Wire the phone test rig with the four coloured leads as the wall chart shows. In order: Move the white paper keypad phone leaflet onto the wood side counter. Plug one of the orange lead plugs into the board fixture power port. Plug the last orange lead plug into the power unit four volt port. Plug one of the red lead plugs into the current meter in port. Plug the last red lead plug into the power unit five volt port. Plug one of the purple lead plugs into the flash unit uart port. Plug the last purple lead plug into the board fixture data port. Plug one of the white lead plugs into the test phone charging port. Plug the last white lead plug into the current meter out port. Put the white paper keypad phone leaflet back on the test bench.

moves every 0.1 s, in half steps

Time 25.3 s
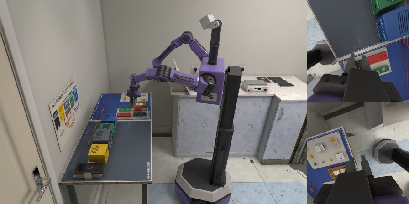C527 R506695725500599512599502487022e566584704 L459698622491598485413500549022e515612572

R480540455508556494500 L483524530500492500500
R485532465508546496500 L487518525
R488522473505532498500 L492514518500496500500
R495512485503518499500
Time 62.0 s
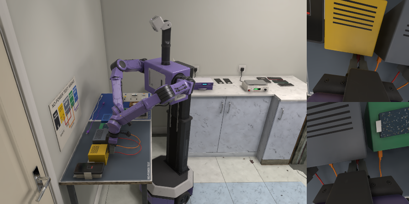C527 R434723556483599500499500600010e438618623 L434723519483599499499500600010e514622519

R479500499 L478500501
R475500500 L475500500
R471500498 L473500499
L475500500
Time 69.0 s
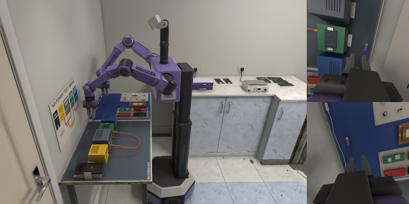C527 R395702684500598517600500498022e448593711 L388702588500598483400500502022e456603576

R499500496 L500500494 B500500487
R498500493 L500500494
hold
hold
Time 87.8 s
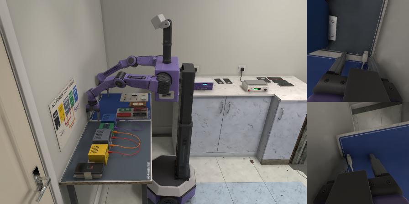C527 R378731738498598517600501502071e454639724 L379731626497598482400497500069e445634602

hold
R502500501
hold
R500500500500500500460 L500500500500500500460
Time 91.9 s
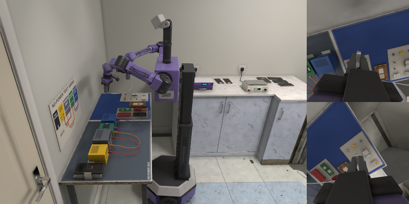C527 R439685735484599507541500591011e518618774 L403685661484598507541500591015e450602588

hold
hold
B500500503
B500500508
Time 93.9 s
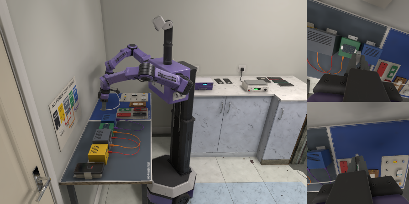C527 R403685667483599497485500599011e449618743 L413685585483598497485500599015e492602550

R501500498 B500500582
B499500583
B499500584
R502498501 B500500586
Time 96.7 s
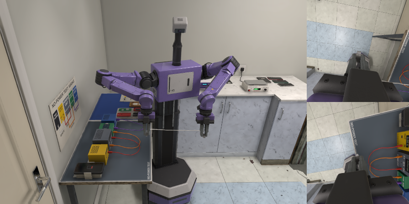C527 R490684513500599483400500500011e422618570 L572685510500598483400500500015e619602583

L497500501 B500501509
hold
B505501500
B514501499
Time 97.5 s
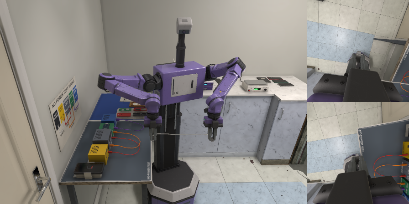C527 R498684501501598483400500497011e429618553 L581684501500599483400500498015e626602573

B557499490
B562499492
B566498493
B569498493
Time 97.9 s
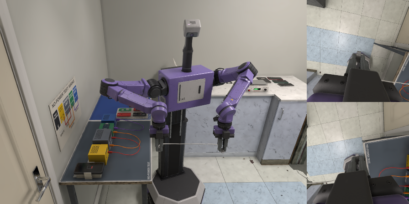C527 R507684475500598483400500498011e438618530 L590685474500599483400500499015e635602547

B570498495
B569498498
B567498498
B565498500
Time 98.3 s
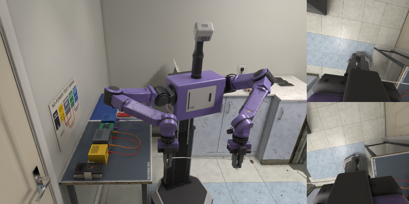C527 R517685447500599483400500499011e448618503 L599685445500599483400500500015e645602519

B560498501
B554498502
B547499503
B540499504
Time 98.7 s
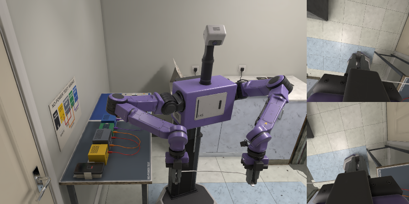C527 R525685424500599483400500499011e456618481 L607685423500599483400500500015e653602496

B531499503
B521499502
B511499502
B503499500
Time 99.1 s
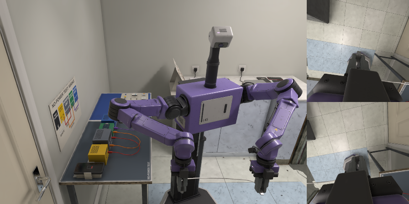C527 R529685415500599483400500499011e460618471 L611685413500599484400500499015e657602487

B500499494
B499499486
B500499478
R497502497e498508499 B500499471
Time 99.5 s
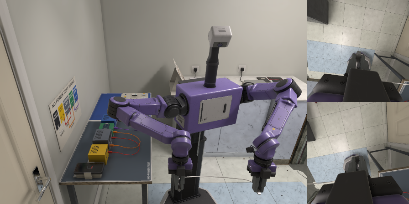C527 R526684417500598483400500501011e457618475 L608684414499599483400500502015e655602485

R496502499500502500500e498510499 B500499465
R497500501e498510499 L498500499 B500499459
B500499454
L497498501 B500499448
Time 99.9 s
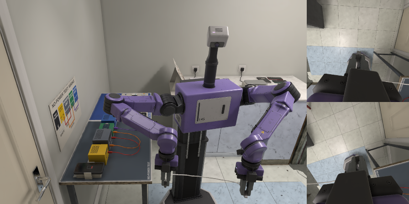C527 R510685424497598483401500514011e450620489 L591685410497599483401500514015e648602475

R499500502 B500499443
B500499438
R497500501 B499499434
B499499429
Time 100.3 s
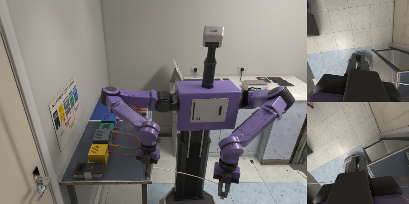C527 R489685437494599484405500532011e442620513 L566685408494599484405500532015e634602463

B500499425
B500499422
L498500499 B499499420
Re497510501 B499499418
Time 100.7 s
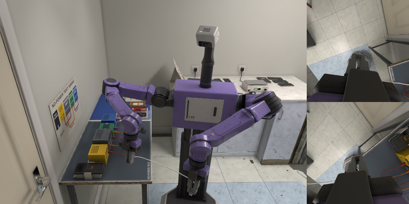C527 R467685459491599485415500553011e438621544 L535685413491599486415500553015e614602451

B499499415
B499498415
B499498414
B500498414
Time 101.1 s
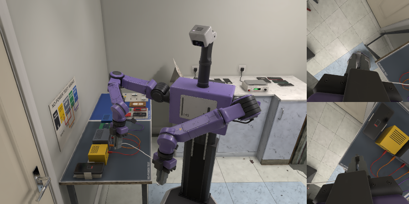C527 R450685485488598488429500570011e442622578 L507685425488599488429500570015e589602444

B499498415
B499498417
B499498418
B499498420
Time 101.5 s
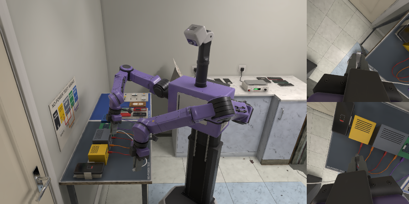C527 R439685521485598492452500588011e455622609 L476685448485599492452500588015e563602443

B499498424
B499498427
B499498431
L503500499 B499498435
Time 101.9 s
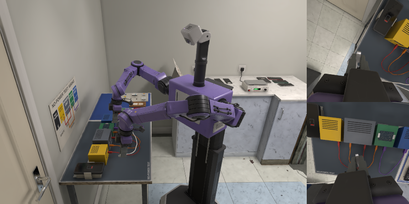C527 R437685551483598495472500596011e472622633 L458685472484599495472500596015e541602447

B499498439
B499498445
B498498451
B498498458
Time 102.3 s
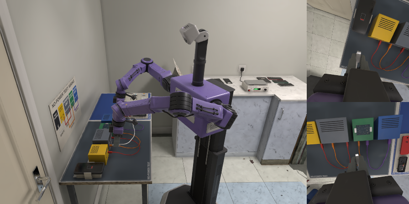C527 R440685574483599498489500599011e489622649 L447685492483599498489500599015e525602454

Re499488496 B498498463
R501498498 B498498469
L501500498 B498498475
L501500496 B498497482
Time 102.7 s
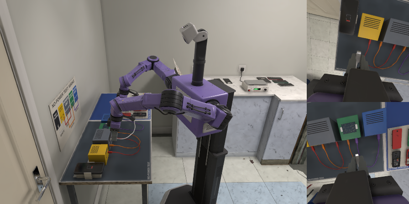C527 R444685586483599500498500600011e499620656 L443685504483599500498500600015e517602458

R499500496 B498497489
hold
hold
hold
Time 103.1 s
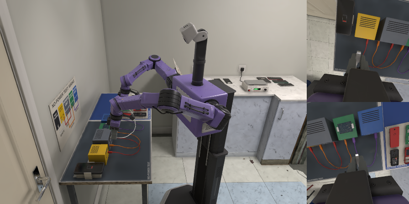C527 R445685588483599500500500600011e501619657 L443685506483599500500500600015e516602459

hold
hold
R499514478e482482485 L499518502 B500500500
R499528455e460458463 L497538501
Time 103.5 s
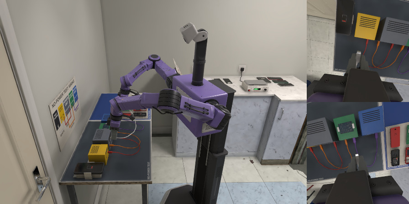C527 R445686587483598500501500600011e501618657 L443686507483599500500500600015e515602459

R498546427e438438436 L496560501
R495554411e427436417 L494572498501498503500
R498560404e422442401 L496578501
R498560402497498501500 L497582501
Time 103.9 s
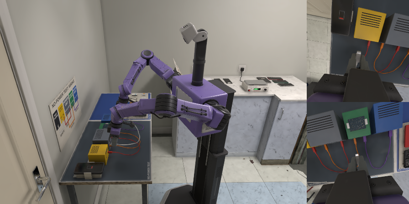C527 R444694574483599502501499600011e488607642 L442697506483598501499499600015e512608461

R501560405 L497590501
R499558406 L499598502
R499554413496498501500 L497598501e480558514
R498548421 L494590500e482558515
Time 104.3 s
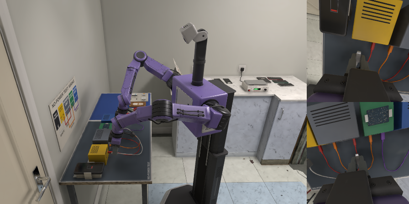C527 R444706556483598501500499600011e476603623 L441716507483598500499499600015e509616464

R500538439 L484562499e485552514
R501528454 L472532501e488542515
R500518468 L468510500
R499512478 L472502501
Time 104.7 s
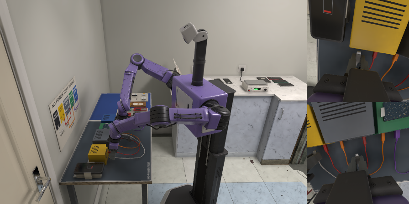C527 R444711548483598500499500600011e471606613 L437722507483598501499499600015e506625466

R500506489500498500500 L483500500
hold
hold
hold
L494498500
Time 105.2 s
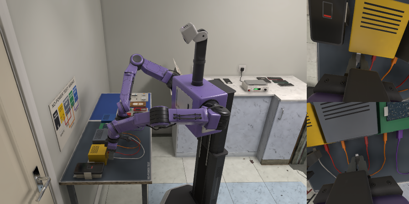C527 R443711547483598499498500600011e471606611 L435722507482598501499499600015e506626467

L487498500
L483500500
L481500500
L481500500
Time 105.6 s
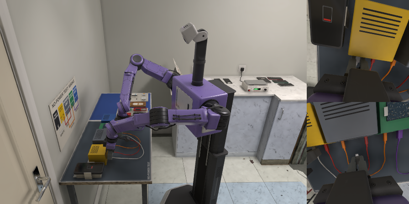C527 R444711547483598500498500600011e471606611 L433722507483599501499499600015e506628468

L479500499
R498502499 L473500499
L471500498
L475500500
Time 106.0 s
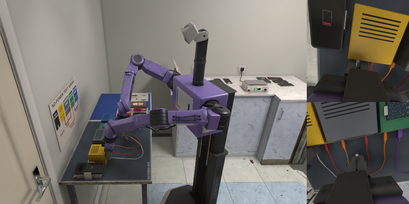C527 R444711547482598500498500600011e471606611 L431722507484599501499499600015e505631470

hold
hold
hold
L485500499
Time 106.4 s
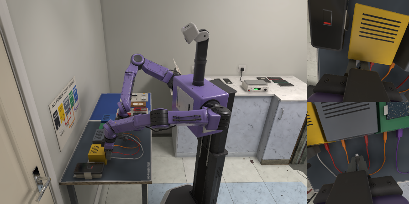C527 R444711547482598500498500600011e471606611 L431722507484599500499499600015e505632471

L492500499
L496500501
L502500501
hold
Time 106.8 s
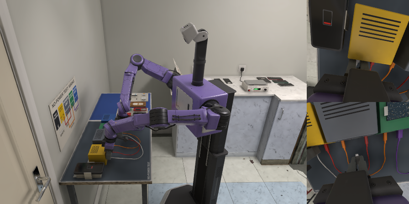C527 R444711547482598500498500600011e471606611 L431722507483599500499499600015e505630470

L502500501499500502500
hold
hold
hold
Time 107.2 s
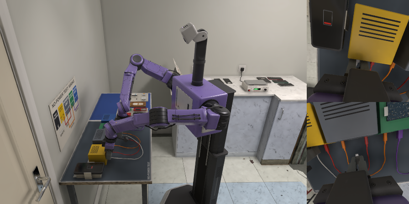C527 R443711547483598500498500600011e471606611 L431722507482598500499500600015e505629469

L502498501500500500512
hold
hold
hold
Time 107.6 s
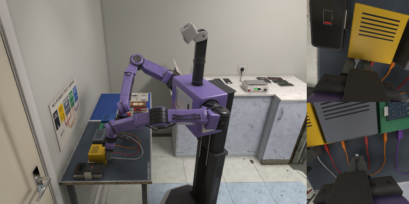C527 R443711547483598500498500600011e471606611 L432722507482598500499500600027e506629469

hold
hold
R500500494 L503476497
R501500485 L505452491e507468479
R500500464 L509430475e513452464
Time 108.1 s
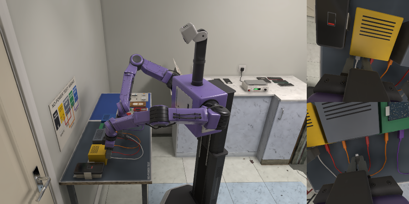C527 R443711545483598500499500600011e470606610 L432717506482598500499500600027e506626468

R501500443e487508451 L513428458
R498500421e485510433 L514440435
R499502406e487514421 L514458418
R498502397e490516414 L513472409
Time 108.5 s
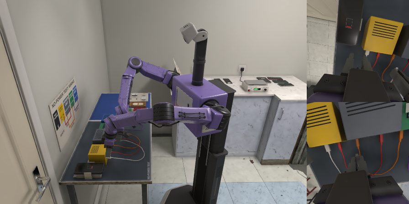C527 R443712532483598500499500600011e468607599 L434707495481598500499500600027e510617459

R500502396e494520413 L513478407
R498500396e498522415 L515480408
R500500396e502524414 L515480408
R500502396e506528415 L513480407
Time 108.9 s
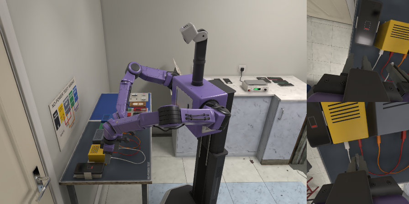C527 R443712515483599500499500600011e467611584 L436704480481598500499500600027e515614447

R498502396e510534417 L513480407499500497500
R498502396e514538418 L513480407
R498502397e518542417 L515478408
R498512404e523548423 L515480410
